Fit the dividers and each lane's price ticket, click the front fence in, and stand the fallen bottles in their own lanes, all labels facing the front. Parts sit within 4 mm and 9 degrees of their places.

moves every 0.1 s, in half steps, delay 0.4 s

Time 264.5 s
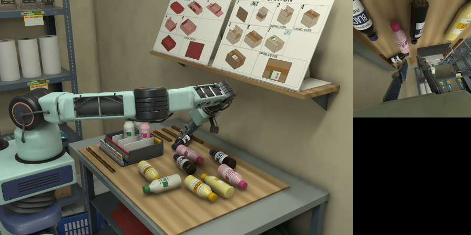C520 R511651604457573552424502435032e484585502

R517498492
hold
hold
hold
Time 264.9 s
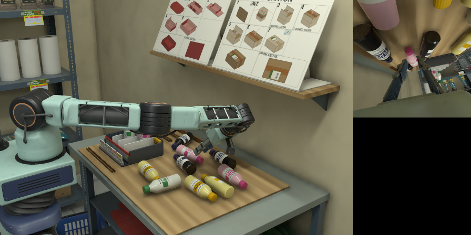C520 R524663596455571554422499438032e485596509

R494520506501502498510
R487542513
R483552516
R488546516
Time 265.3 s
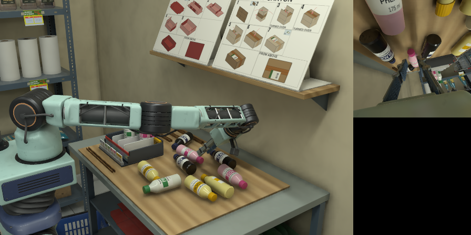C520 R528663595456572554422499438032e485596511

R492528509
hold
hold
hold
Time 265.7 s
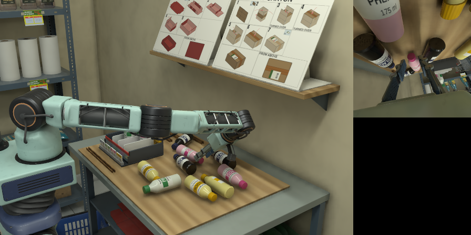C520 R526670597457572555421499438042e485599510

R500500500500500500460
R500500500500500500460
R500500500500500500460
R500500500500500500463
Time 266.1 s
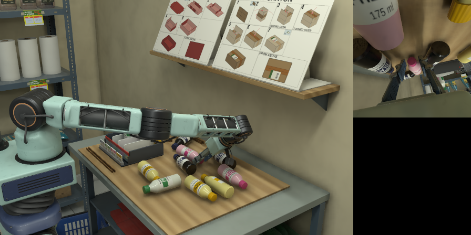C520 R524674598457572555421500438042e485601511

hold
hold
R500496500
R500476500498500499500
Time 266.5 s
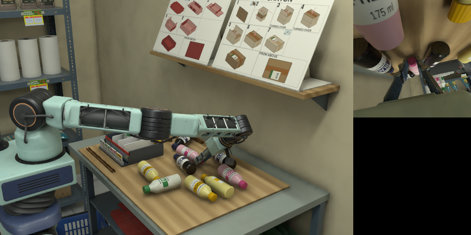C520 R525674598457572555421500438026e485601511

R495450497497500498500e498468480
R474424484494498494500e495444450
R448412470493498493500
R422426455490498494500
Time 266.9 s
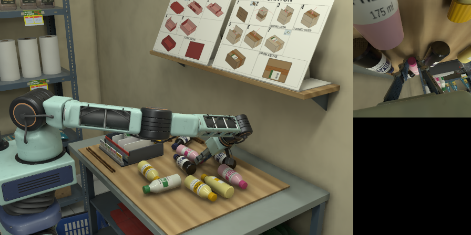C520 R525674598457572554421499438025e485601511

R407448445490498494500e462418409
R397454449484496488500e456410426
R399448462475494483500e453392457
R415436497460492469500e462362528
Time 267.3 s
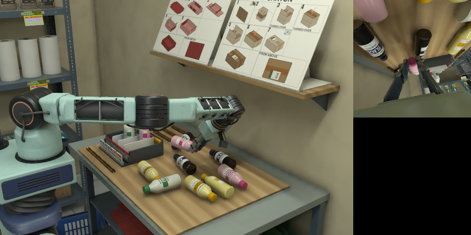C520 R517658593461578550421500438025e483588500

R440428534447486456500e466344606
R453430565445472448500e468358661
R458438584451458446500e464396675
R457450586464446448500e460434649
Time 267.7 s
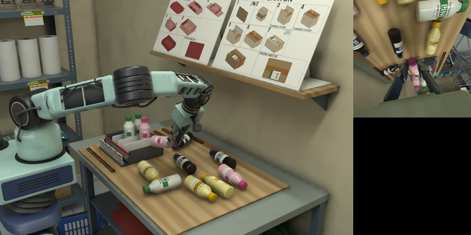C520 R496647584472589535423501436025e474566485

R453460584476436450500e457454617
R444468576483428455500e455462585
R438476570488424458500e454464561
R436482559497422458500e452464532
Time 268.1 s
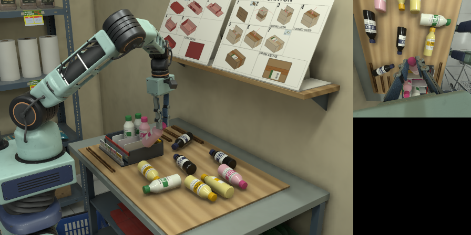C520 R486632599508600495442501419025e466536515

R431486547501420461500e453464511
R425492539505424465500e457470502
R425500539507432469500e468478502
R438506532506448478500
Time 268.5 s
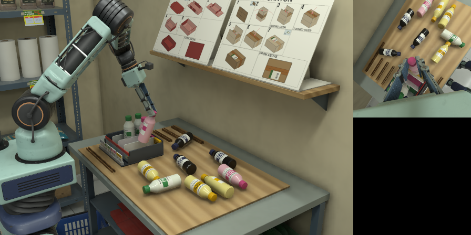C520 R476626613542591496486502401025e456527536

R454506526506464487500
R477504514503482495500
hold
hold
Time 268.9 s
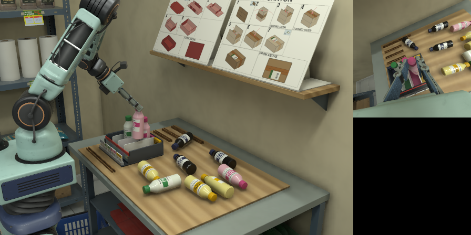C520 R458625624560573532547500412025e446520538

R500498500
R500500500
R502512504
R505526508497502501500
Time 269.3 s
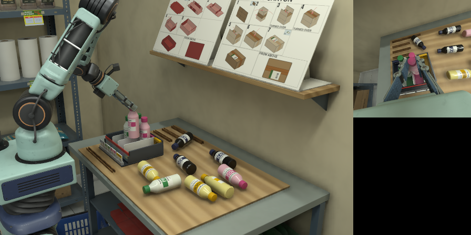C520 R454626627558571540557499418025e445520539

R505542508
R502550504
R500548500
R500538500e528532524
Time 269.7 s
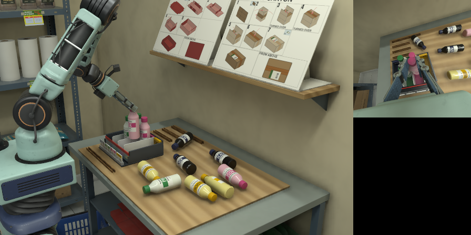C520 R454627627558571540557499418025e446520540

R500530500e523526516
R501522498
R498510499
hold
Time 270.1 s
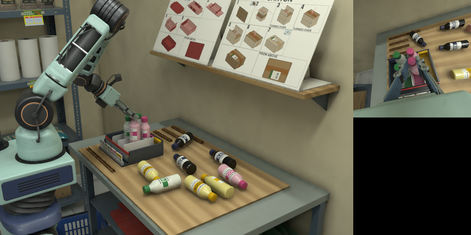C520 R454638628558571539557499418025e451527548

hold
R500502500500500500510
R500502500500500500507
hold
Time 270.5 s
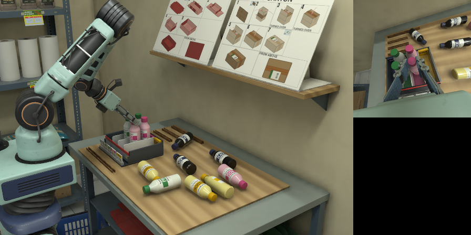C520 R454641628558571539557499418025e454531552

hold
R500496500
R495480497
R491460492499498502500
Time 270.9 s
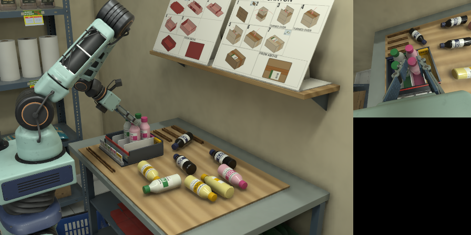C520 R454642628558571539557499418032e454531552

R498440487488490504500
R514432485474480508500
R537450485463470510500e483466420
R560476485458464512500e523504439
R579492485455460512500e551534459
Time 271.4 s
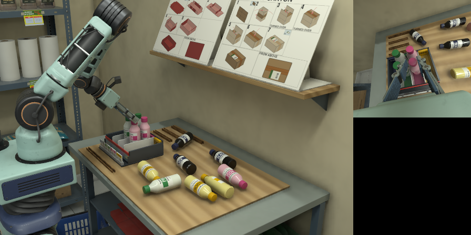C520 R453637628558572539557499418032e452527548

R587504480451456512500e574562479
R591514478445452513500e577574507
R588534479438448514500e568580542
R580556481435444514500e556586574
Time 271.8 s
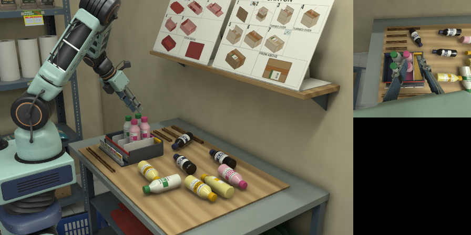C520 R461627624545584529573484433032e449520532

R568582481432442515500e543596599
R557598483432444515500e527602613
R545604488436446513500e512604615
R540598489442448511500e497600608
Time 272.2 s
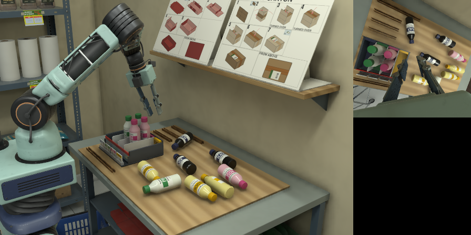C520 R480630619529596504592474471032e465536533

R531578491454458507500e488582584
R522552495470472503500
R513528498484484500500
hold
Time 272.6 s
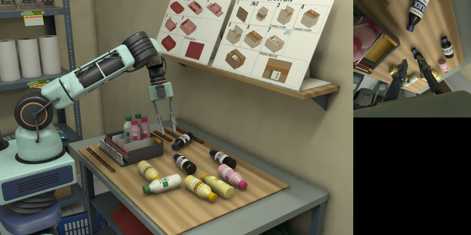C520 R492647616521593471597483517032e472558555

hold
hold
hold
hold
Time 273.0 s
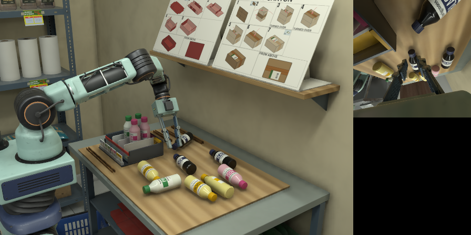C520 R498662614525582449590500544032e470572569

R505522496500502500510
R509544489
R508554486500502500500
R506548487
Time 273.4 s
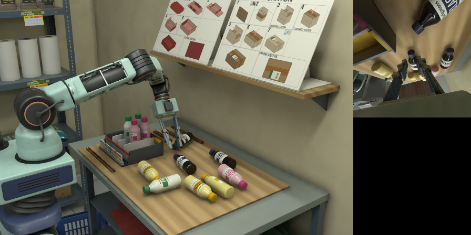C520 R498662614527582449589499545032e470572569

R504528493
R502510497
hold
hold
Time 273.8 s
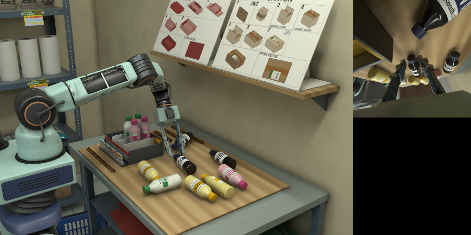C520 R500671612526582448590499544042e470576569

R500500500500500500460
R500500500500500500460
R500500500500500500460
hold
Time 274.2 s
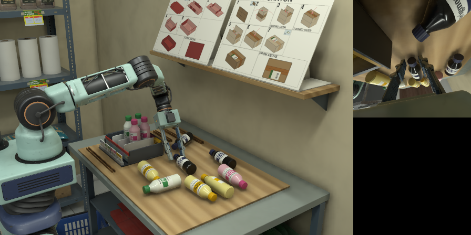C520 R500674611526582448590499544042e471577569

hold
hold
R499496502502500501500
R498482503513500506500e516484470
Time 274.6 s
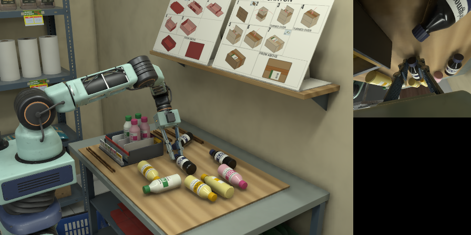C520 R500674611526582448590499544026e471577569

R494464506527500514500
R490438505546502524500
R487414506565502532500
R490406497571502537500e525434314
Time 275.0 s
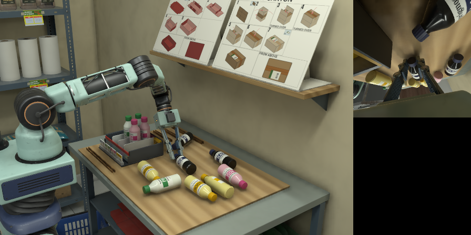C520 R500673611525583450590499544026e471577569

R493404489574504536500
R497392486564506530500
R501376482552508522500e488500359
R502370485542508519500e482502388
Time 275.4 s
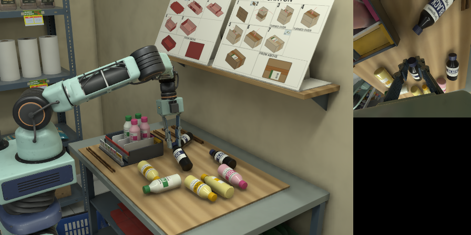C520 R498659612507599487590499544026e478564544

R502372489537510516500e480504413
R489376503537510516500
R470386519539510517500
R448414548537510513500
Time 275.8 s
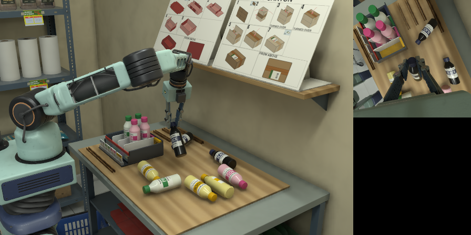C520 R497636609488594531592499539026e478559507

R425446574531510510500e498508487
R414474588527510509500
R412486591525508508500
R410494593522506506500
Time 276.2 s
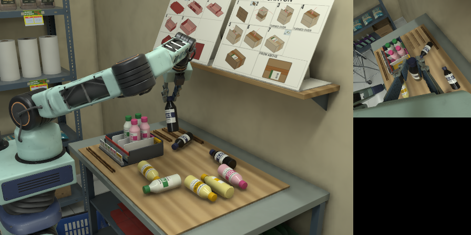C520 R493610612482579558595499531026e474560490

R413496592518506504500
R413502592514506504500e498452569
R417504590512504503500e489442583
R431506575511502502500e483440578
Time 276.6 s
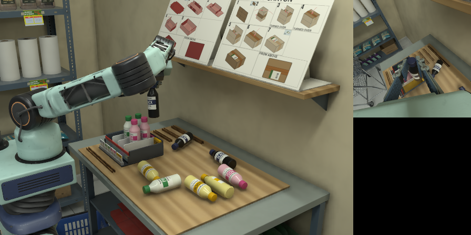C520 R474605631482565574597500524026e474560490

R452504552
R475502525502502501500
hold
R500500500
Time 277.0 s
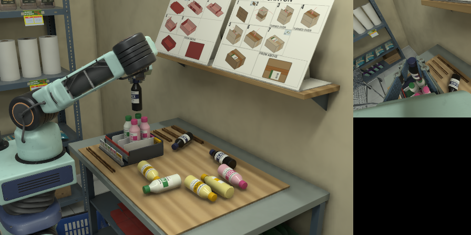C520 R456605650483555581598500521026e473549505

hold
hold
hold
R501520498503498499500
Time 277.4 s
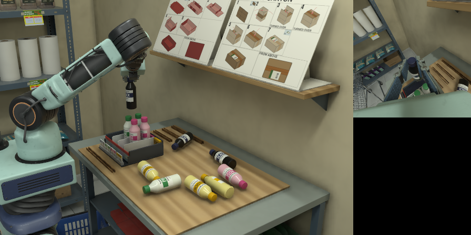C520 R451605655484554582598500520026e470542513

R501544498
R501562498
R501570498500500500500
R500576500
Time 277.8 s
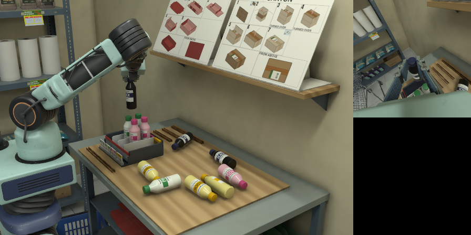C520 R451605655484554582598500520026e470542513

R503578499500500500500
R503578499
R501574498
R500562500
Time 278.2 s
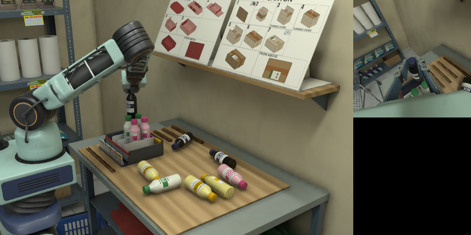C520 R451620655483553583598499521026e471544517

R500548500
R501532498
R501522498
hold
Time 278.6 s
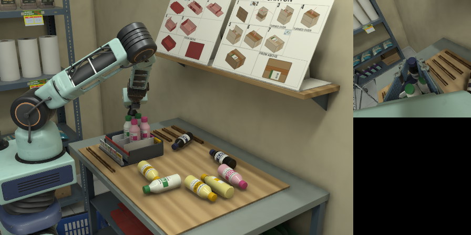C520 R451637655482552583598499521026e473546526

hold
hold
R498504499500500500510
R498504499500500500506
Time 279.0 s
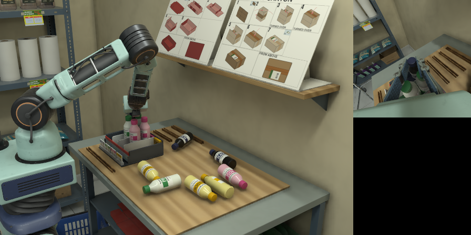C520 R452643655482552583598499521026e473548531

R501504498
hold
R503492495
R504474486
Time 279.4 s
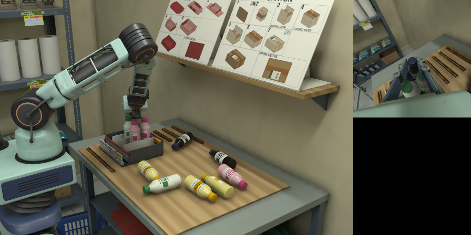C520 R451643655483553583598499521033e473547532

R507452481503508511500
R510438480505524526500
R520444482507540542500
R532464482511550556500
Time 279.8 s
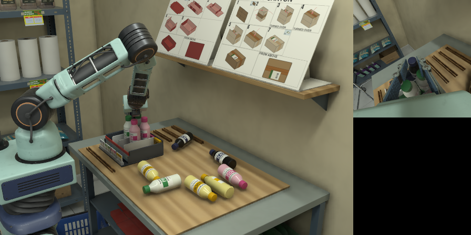C520 R452643654483553583598499521032e473547531

R546484479511556563500
R554492477513560564500
R555496475513560564500
R553498474511558563500e501504487
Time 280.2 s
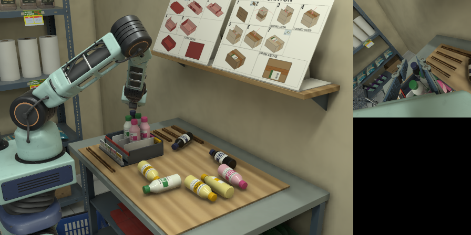C520 R455630650490546588598521500032e469541523

R556502473511558563500e501500491
R552506476511560563500e502504497
R547514477511558563500e504508500
R547520477511558563500e505508503
